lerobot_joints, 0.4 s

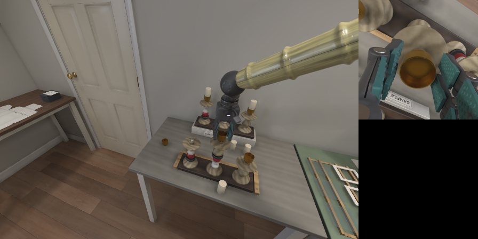R joints 142 20 40 112 -46 -56 50, 650 -52 275, 0 -1 -100, -10 99 -1, 49. Torso joints 610. Base. Camera 136 19 695, 79 19 -58, 23 -97 0
{"j1.pos": 142.4, "j2.pos": 19.8, "j3.pos": 39.7, "j4.pos": 112.5, "j5.pos": -46.4, "j6.pos": -56.1, "j7.pos": 50.2, "grip.pos": 44, "t1.pos": 609.8, "forward.pos": 0.0, "left.pos": 0.0, "turn_left.pos": 0.0}

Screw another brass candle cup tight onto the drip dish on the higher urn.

{"j1.pos": 135.3, "j2.pos": 26.5, "j3.pos": 49.6, "j4.pos": 112.3, "j5.pos": -55.8, "j6.pos": -64.1, "j7.pos": 3.6, "grip.pos": 44, "t1.pos": 608.1, "forward.pos": 0.0, "left.pos": 0.0, "turn_left.pos": 0.0}
